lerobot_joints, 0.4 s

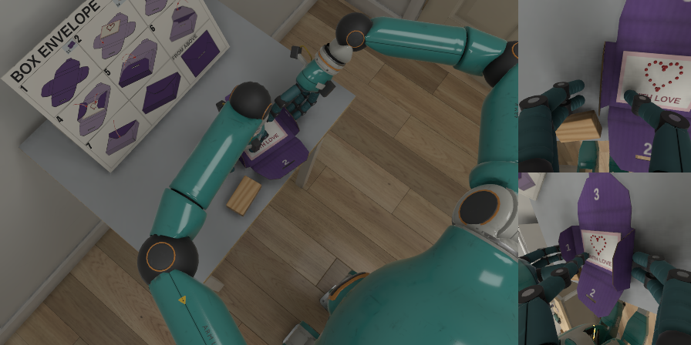R joints 62 81 -33 104 116 -62 127, 512 -212 851, 11 67 -73, -10 -72 -68, 73, tips 0 -45 145, 12 45 147, -12 45 146. L joints 115 18 -73 69 -97 97 -22, 515 -81 825, 3 13 -99, -13 -98 -13, 52, tips 0 35 145, 12 -34 147, -12 -35 147. Torso joints 374. Base. Camera 258 115 1748, 21 -21 -96, -70 -71 0
{"right_j1.pos": 61.9, "right_j2.pos": 80.7, "right_j3.pos": -33.0, "right_j4.pos": 104.2, "right_j5.pos": 115.7, "right_j6.pos": -61.6, "right_j7.pos": 126.7, "right_grip.pos": 58, "right_thumb_x.pos": 0.0, "right_thumb_y.pos": -45.5, "right_thumb_z.pos": 145.4, "right_index_x.pos": 11.5, "right_index_y.pos": 44.9, "right_index_z.pos": 146.6, "right_middle_x.pos": -11.5, "right_middle_y.pos": 44.6, "right_middle_z.pos": 146.5, "left_j1.pos": 114.9, "left_j2.pos": 17.9, "left_j3.pos": -73.2, "left_j4.pos": 69.1, "left_j5.pos": -96.9, "left_j6.pos": 97.3, "left_j7.pos": -22.1, "left_grip.pos": 41, "left_thumb_x.pos": 0.0, "left_thumb_y.pos": 34.7, "left_thumb_z.pos": 145.1, "left_index_x.pos": 11.5, "left_index_y.pos": -34.5, "left_index_z.pos": 146.6, "left_middle_x.pos": -11.5, "left_middle_y.pos": -34.6, "left_middle_z.pos": 146.6, "t1.pos": 373.8, "forward.pos": 0.0, "left.pos": 0.0, "turn_left.pos": 0.0}

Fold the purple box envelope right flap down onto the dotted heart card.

{"right_j1.pos": 63.5, "right_j2.pos": 79.8, "right_j3.pos": -33.7, "right_j4.pos": 104.8, "right_j5.pos": 114.3, "right_j6.pos": -61.3, "right_j7.pos": 129.1, "right_grip.pos": 58, "right_thumb_x.pos": 0.0, "right_thumb_y.pos": -45.1, "right_thumb_z.pos": 145.3, "right_index_x.pos": 11.5, "right_index_y.pos": 44.5, "right_index_z.pos": 146.6, "right_middle_x.pos": -11.5, "right_middle_y.pos": 45.0, "right_middle_z.pos": 146.4, "left_j1.pos": 114.7, "left_j2.pos": 17.6, "left_j3.pos": -73.6, "left_j4.pos": 68.7, "left_j5.pos": -97.1, "left_j6.pos": 97.3, "left_j7.pos": -22.2, "left_grip.pos": 43, "left_thumb_x.pos": 0.0, "left_thumb_y.pos": 37.2, "left_thumb_z.pos": 146.0, "left_index_x.pos": 11.5, "left_index_y.pos": -34.7, "left_index_z.pos": 146.7, "left_middle_x.pos": -11.5, "left_middle_y.pos": -34.6, "left_middle_z.pos": 146.6, "t1.pos": 373.6, "forward.pos": 0.0, "left.pos": 0.0, "turn_left.pos": 0.0}
